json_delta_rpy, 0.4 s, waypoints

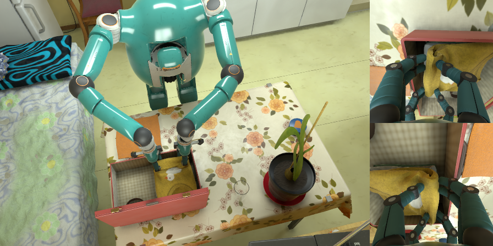R 531 -138 91, 0 12 -99, -100 -1 0, 28, tips 0 -23 145, 12 22 147, -12 22 146. L 533 -28 92, 2 -12 -99, 100 -1 2, 18, tips 0 17 144, 12 -17 146, -12 -19 146. Base. Camera 1134 -68 1290, -55 6 -84, 19 98 -5

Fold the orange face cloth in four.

{"right": {"position": {"x": -26.2, "y": 0.6, "z": 79.0}, "rotation": {"roll": 0.1, "pitch": -0.1, "yaw": 0.0}, "thumb": {"thumb_x": 0.0, "thumb_y": -0.5, "thumb_z": 0.5}, "index": {"index_x": 0.0, "index_y": 0.6, "index_z": -0.5}, "middle": {"middle_x": 0.0, "middle_y": 1.0, "middle_z": 0.0}}, "left": {"position": {"x": -27.0, "y": -0.8, "z": 78.3}, "rotation": {"roll": 0.0, "pitch": 0.2, "yaw": 0.0}, "grip": 0.20, "thumb": {"thumb_x": 0.0, "thumb_y": 4.8, "thumb_z": 1.1}, "index": {"index_x": 0.0, "index_y": -4.0, "index_z": 1.1}, "middle": {"middle_x": 0.0, "middle_y": -2.8, "middle_z": 1.0}}, "base": {"forward": -0.5, "left": -0.3, "turn_left": 0.0}}
